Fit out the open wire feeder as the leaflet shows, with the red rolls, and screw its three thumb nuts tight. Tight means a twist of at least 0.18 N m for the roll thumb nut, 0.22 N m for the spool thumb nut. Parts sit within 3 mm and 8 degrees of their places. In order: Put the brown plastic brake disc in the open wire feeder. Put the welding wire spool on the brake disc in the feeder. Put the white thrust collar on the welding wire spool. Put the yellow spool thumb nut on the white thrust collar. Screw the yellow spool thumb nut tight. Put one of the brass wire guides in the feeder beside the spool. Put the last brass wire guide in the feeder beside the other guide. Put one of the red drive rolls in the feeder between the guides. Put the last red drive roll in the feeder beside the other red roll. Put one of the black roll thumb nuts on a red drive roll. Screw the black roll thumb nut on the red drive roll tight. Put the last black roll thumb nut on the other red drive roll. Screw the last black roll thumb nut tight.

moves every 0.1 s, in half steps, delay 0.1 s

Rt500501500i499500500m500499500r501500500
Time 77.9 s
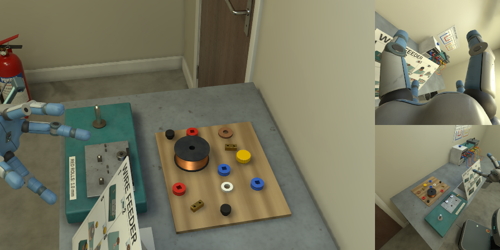C542 R445643386590507457461472413160t500407658i593500658m500593658r407500658e323610422

Rt500512500i488500500m500488500r512500500
R500498500
Rt500511500i489500500m500489500r511500500
R500498500t500510499i490500499m500490499r510500499
Rt500511500i489500500m500489500r511500500
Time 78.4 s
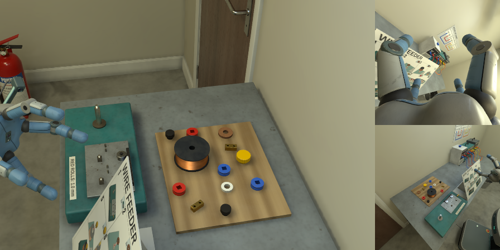C542 R445643386590507457461472413140t500421658i580500658m500580658r420500658e323610422

Rt500511500i489500500m500489500r511500500
Rt500512500i489500500m500489500r511500500
Rt500511500i489500500m500489500r511500500
Rt500511500i489500500m500489500r511500500
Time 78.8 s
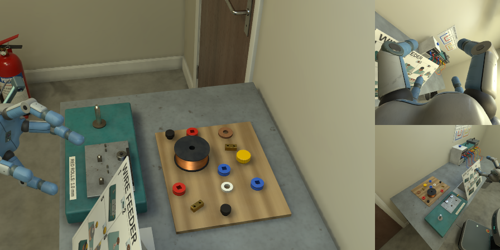C542 R445643386590507457461472413115t500434658i568500658m500568658r432500658e323610422

Rt500512500i489500500m500489500r511500500
Rt500512500i489500500m500489500r511500500
Rt500512500i489500500m500489500r511500500
Rt500512500i488500500m500488500r512500500
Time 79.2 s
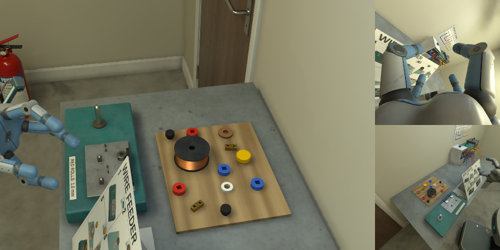C542 R445643386590507457461472413089t500448658i556500658m500556658r444500658e323610422

Rt500512500i488500500m500488500r512500500
Rt500506500i487500500m500487500r513500500
Rt500506500i489500500m500489500r511500500
Ri494500500m500494500r506500500
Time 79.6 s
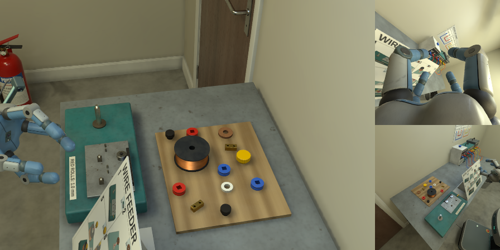C542 R445643386590507457461472413063t500460658i542500658m500542658r458500658e323610422

Rt500505499i495500499m500495499r505500499
R503500504t500501500i498500500m500498500r502500500
R507504513501498503500
R515508527503494506500
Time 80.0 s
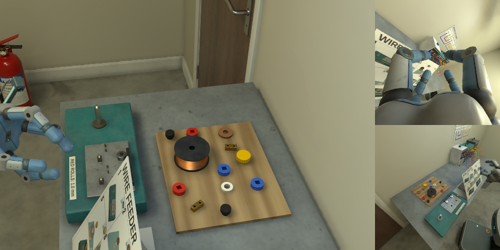C542 R445643387590507457461472413054t500464657i537500658m500537658r463500658e323610422

R522514544506490510500
R529518559507488513500e510500510
R534520576507484515500e515502515
R539524592510480519500e517502514
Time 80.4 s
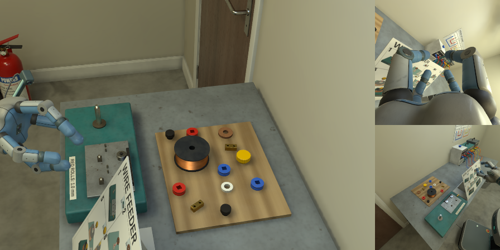C542 R451647400592518466471473408054t500463658i536500658m500536658r464500658e325610424

R536526604510476524500e519500511
R534528617508472527500e523500508
R528530627505468528500e527502505
R521528632504466530500e528500504
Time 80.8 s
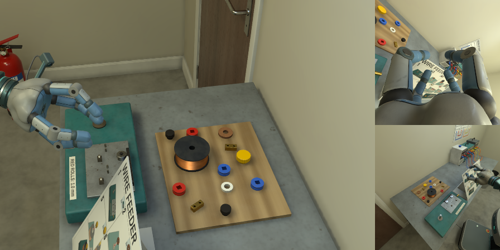C542 R458653421592534482491474404054t500463658i536500658m500536658r464500658e330610426

R513526635502462530500e531502501
R502524633502460530500e531504497
R492524628499458531500e533504490
R479518618495456529500e534502489
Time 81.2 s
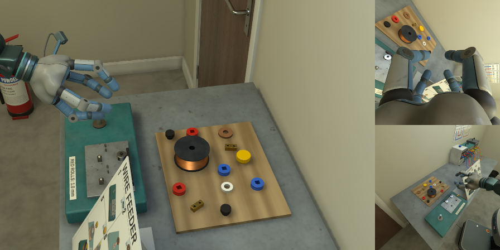C542 R459659449584553506521476405054t500463658i536500658m500536658r464500658e337610425

R468514604494456528500e533502486
R462512591490456526500e534504484
R459510575489458524500e533504482
R457506561490462522500e532502479
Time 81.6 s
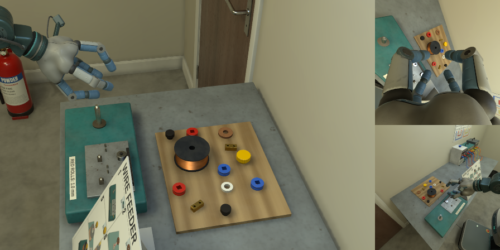C542 R451662471567569525554478419054t500463658i536500658m500536658r464500658e344611422

R456504547489466519500e529502480
R460502535489468517500e527502480
R464502524491472513500e523502483
R472500514492478510500e518502485
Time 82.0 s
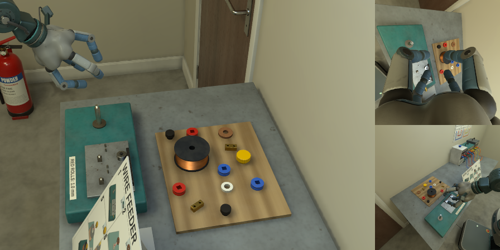C542 R442663481551579533574480436054t500463658i536500658m500536658r464500658e350611418

R479500509494484506500e513502489
R485500506497490505500e508500493
Re505500498
hold
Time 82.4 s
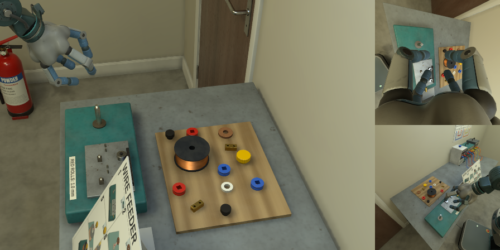C542 R438663482544583535581481444054t500463658i536500658m500536658r464500658e351611417

hold
hold
B502500503
B510500514
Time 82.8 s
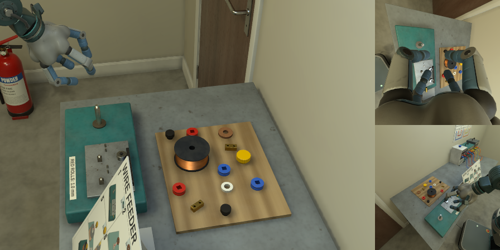C542 R438663483543583535581481445054t500463658i536500658m500536658r464500658e352612417

B521501532
R502502504 B529501545
R500502504 B530501546
B523501535
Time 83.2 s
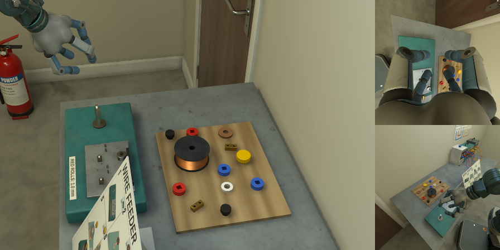C542 R435664499539583540587481454054t500463658i536500658m500536658r464500658e357612424

B512500517
R498498496 B506500495
R501498496 B509500475
B515500459
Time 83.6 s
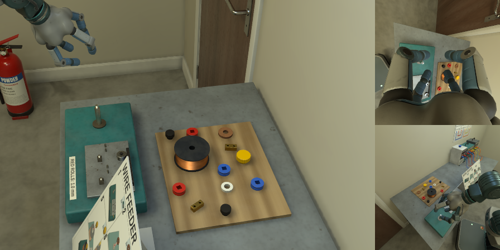C542 R438663502539583540587481454054t500463658i536500658m500536658r464500658e361612426

R507502500 B521499445
R504500498 B525499436
B527498433
B527498433
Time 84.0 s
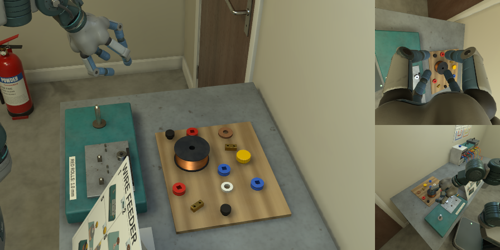C542 R467663488546583532577481439054t500463658i536500658m500536658r464500658e377612428

R501500498 B526499439
B522499449
B516499460
R496498501 B510500476
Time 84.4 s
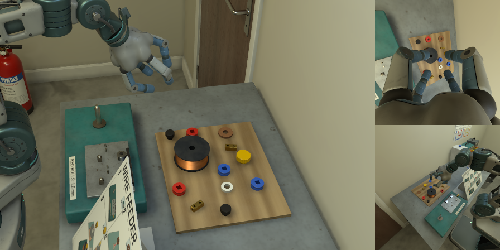C542 R491664472550583524566481428054t500463658i536500658m500536658r464500658e391612428

hold
R495498503
R498500501
hold
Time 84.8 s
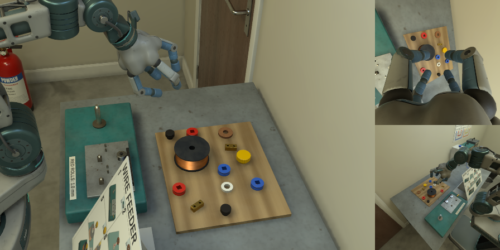C542 R492663471551583524565481427054t500463658i536500658m500536658r464500658e392612428

hold
hold
hold
hold
R507508504
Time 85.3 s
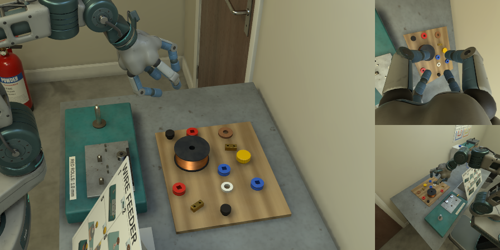C542 R492664471551583524565481427054t500463658i536500658m500536658r464500658e392612428

R514520508
R528540518
R543554526501500498500
R554568531501500496500
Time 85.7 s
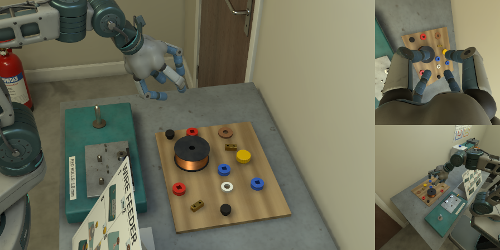C542 R499673475551583524565481427054t500463658i536500658m500536658r464500658e399610430

R559576535502500494500
R559578536
R559576536502500494500
R554568531503500495500
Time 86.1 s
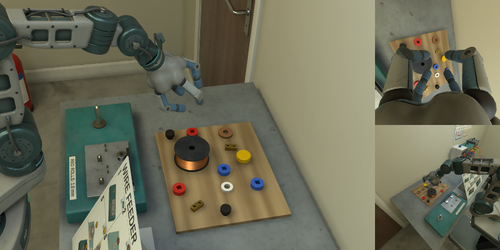C542 R510687482553581524565480427054t500463658i536500658m500536658r464500658e414610437

R547560527
R543556524505500497500
R541554525504498499500
R536548522503498503500
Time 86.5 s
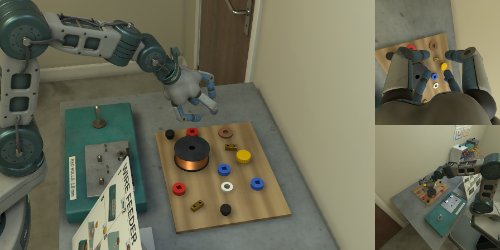C542 R520701488553581526565481427054t500463658i536500658m500536658r464500658e427613442

R532538519500498506500
R531534517496500515500
R528534518492500523500
R531534517488498528500
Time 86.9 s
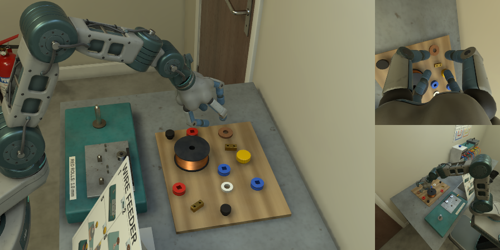C542 R525708492544586524567486427054t500463658i536500658m500536658r464500658e439619447

R529534516488498528500
R525534515489500524500
R521532514491500518500
R518524511
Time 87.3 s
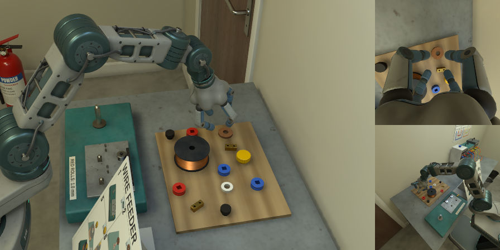C542 R530715495528595516569492428054t500463658i536500658m500536658r464500658e452628451

R512518508499500504500
R507510504500500500500
hold
hold
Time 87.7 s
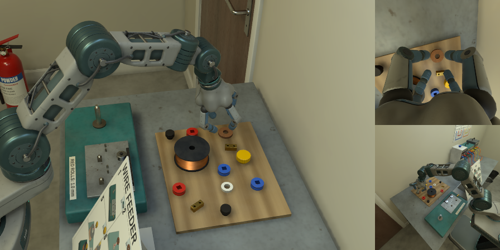C542 R532717496527595516570492429054t500463658i536500658m500536658r464500658e455631453

hold
hold
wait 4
R504504501497500503500
R508510502495500509500
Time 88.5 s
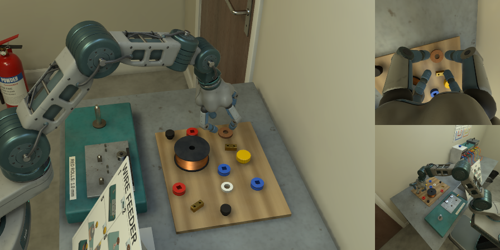C542 R532717496526595516570492429054t500463658i536500658m500536658r464500658e456632453

R513520506491500516500
R517524507487500524500
R516524509485500525500
R512524508488500522500
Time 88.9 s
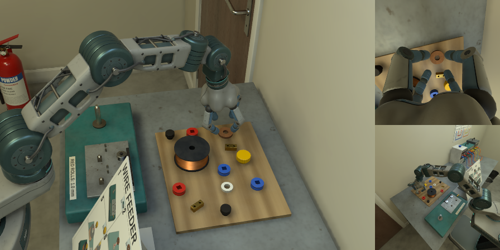C542 R535722497512599507571497429054t500463658i536500658m500536658r464500658e466646456

R505524503491500516500
R500522500495500509500t500507500i493500500m500493500r507500500
R500522500t500513500i487500500m500487500r513500500
R500520500t500513500i487500500m500487500r513500500
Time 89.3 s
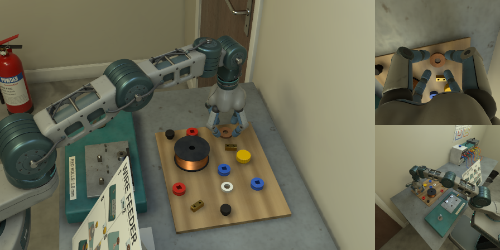C542 R535727497504600503571499429044t500469658i531500658m500531658r469500658e471660458

R502514499500500500500t500510499i490500499m500490499r510500499
Rt500508497i488500495m500488495r512500495
Rt500505497i491500496m500491496r509500496
Rt500505498i492500497m500491497r509500497
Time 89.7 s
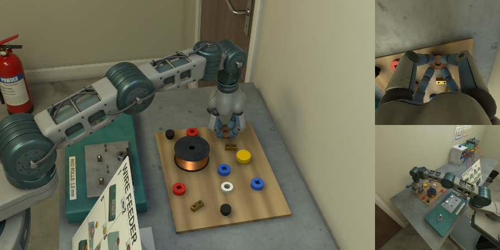C542 R535728497504600503571499429023t500479656i522500657m500521657r479500657e471661458

Rt500504499i491500497m500492497r506500498
Rt500505498i490500496m500491496r508500497
Rt500506498i489500495m500490495r509500496
Rt500506497i487500494m500488495r510500496
Rt500507497i486500493m500487494r511500495
Rt500508496i485500493m500486493r512500494
Rt500509496i484500492m500485493r514500494
Ri483500492m500484492r515500493
Rt500510495i481500490m500483491r516500492
Rt500511495i480500490m500481491r517500492
Rt500512494i479500489m500480490r518500491
Ri478500488m500479489r519500490
Rt500513493i477500487m500478488r520500489
R500498500t500514493i476500487m500477487r521500488
R498486499t500515492i475500486m500476486r523500487
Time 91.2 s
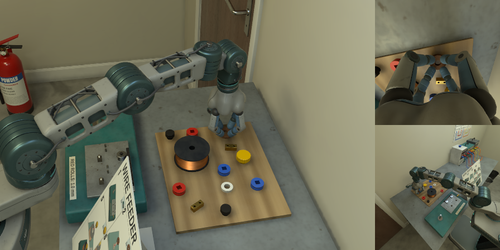C542 R535728497504600502571499429023t500479656i522500657m500521657r480500656e471661458

R492474500i474500485m500475486
R479464501503500497500t500516492i473500485m500474485r525500486
R467464501506500491500t500517491i472500483m500473484r526500485e449398499
R454466500510500484500t500518490i471500482m500472483r527500484e423388500
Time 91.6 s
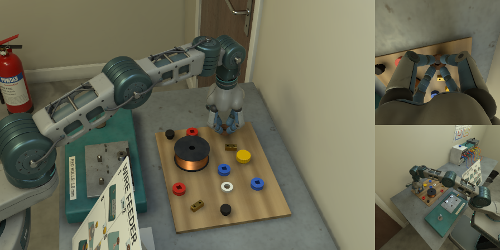C542 R533723497505600504571499429023t500479656i522500657m500521657r480500656e466648457

R447470498514500479500i470500481m500471482r528500483e408392494
R437470495517500476500t500519490i469500481m500470481r529500482
R429470493518500472500t500520489i468500480m500469480r530500481
R422470496520500470500i467500479m500468479r531500480
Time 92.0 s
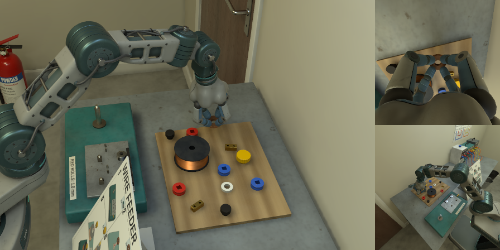C542 R522716497521596515570496429023t500479656i522500657m500521657r480500656e445626454

R420472497522500471500
R423476494523500475500
R427480495520498479500
R433482496516498486500
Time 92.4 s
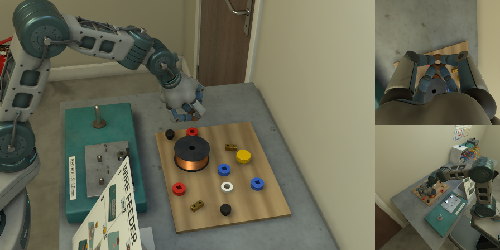C542 R506710497540586531569493428023t500480656i522500657m500521657r480500656e424615448

R434480499512498493500
R426476499508500500500
R413474499505498505500
R411476499502498507500
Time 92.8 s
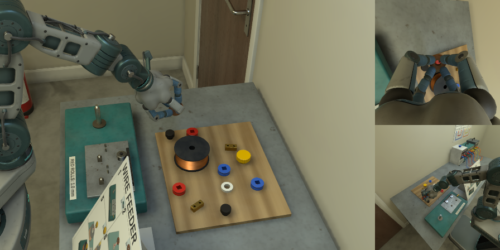C542 R491705497544581538570496428023t500479656i522500657m500521657r480500656e408610443

R419478499500498508500
R426482499497498510500
R432484500494498513500
R442486501488498520500
